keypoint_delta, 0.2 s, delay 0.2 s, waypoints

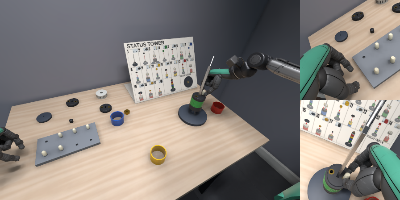R 260 357 495, -27 96 -10, -37 0 93, 1, tips 14 35 124, 16 57 126, 7 45 63, -10 43 56, -22 42 51. L -388 433 232, 28 96 8, 28 0 -96, 13, tips 15 -27 125, 16 -67 126, 6 -43 74, -10 -40 66, -22 -39 60. Base. Head -21 31. Camera 1259, 4 64 76, 100 -6 0

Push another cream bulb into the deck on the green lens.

R500498501503501492498501507t500493500i499507500m500500502r500499501l501500501 L500500501t500500500i500500500m500500501r500500500l500500500 B500500500 E501500
